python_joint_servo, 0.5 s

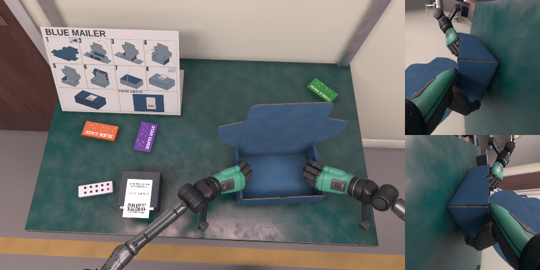R joints 52 62 -64 108 90 -24 -79, 540 -138 816, 66 13 -74, -4 99 13, 31, tips 15 24 125, 21 69 126, 4 70 126, -13 70 122, -28 72 110. L joints 54 61 -66 111 75 -24 -61, 534 120 825, 66 -10 -75, 0 99 -13, 30, tips 15 -24 125, 21 -69 125, 4 -70 125, -13 -70 122, -28 -72 110. Torso joints 216. Base. Camera 210 211 1848, 40 1 -91, 2 -100 0
right.servo_j([0.907, 1.077, -1.114, 1.877, 1.568, -0.426, -1.374])
right.gripper.move(0.031)
right.move_thumb(0.015, 0.024, 0.125)
right.move_index(0.021, 0.069, 0.126)
right.move_middle(0.004, 0.070, 0.126)
right.move_ring(-0.013, 0.070, 0.122)
right.move_little(-0.028, 0.072, 0.110)
left.servo_j([0.937, 1.068, -1.151, 1.945, 1.303, -0.412, -1.068])
left.gripper.move(0.030)
left.move_thumb(0.015, -0.024, 0.125)
left.move_index(0.021, -0.069, 0.125)
left.move_middle(0.004, -0.070, 0.125)
left.move_ring(-0.013, -0.070, 0.122)
left.move_little(-0.028, -0.072, 0.110)
torso.move(0.216)
base.move(0.000, 0.000, 0.000)

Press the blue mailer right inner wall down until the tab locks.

right.servo_j([0.891, 1.074, -1.109, 1.869, 1.601, -0.417, -1.421])
right.gripper.move(0.053)
right.move_thumb(0.015, 0.011, 0.125)
right.move_index(0.021, 0.084, 0.126)
right.move_middle(0.004, 0.083, 0.126)
right.move_ring(-0.013, 0.082, 0.122)
right.move_little(-0.027, 0.083, 0.110)
left.servo_j([0.936, 1.066, -1.154, 1.938, 1.327, -0.403, -1.097])
left.gripper.move(0.055)
left.move_thumb(0.015, -0.010, 0.125)
left.move_index(0.020, -0.088, 0.124)
left.move_middle(0.004, -0.084, 0.125)
left.move_ring(-0.013, -0.083, 0.122)
left.move_little(-0.028, -0.085, 0.110)
base.move(0.000, 0.000, 0.001)
